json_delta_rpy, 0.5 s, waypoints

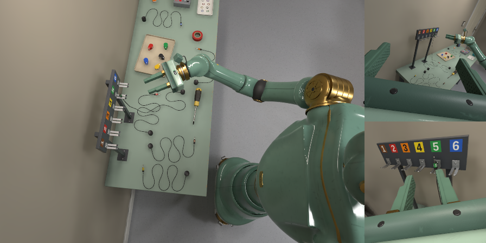R 596 -292 1198, 88 47 -8, 47 -88 4, 36. L 305 405 1388, 66 -75 -7, -75 -66 0, 110. Base. Camera 434 101 2043, 3 -30 -95, -99 -10 0

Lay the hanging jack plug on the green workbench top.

{"right": {"position": {"x": 40.2, "y": 0.4, "z": -18.8}, "rotation": {"roll": 1.1, "pitch": 2.6, "yaw": -10.7}}, "left": {"position": {"x": 0.1, "y": 0.3, "z": 0.0}}, "base": {"forward": 0.0, "left": 0.1, "turn_left": 0.0}}
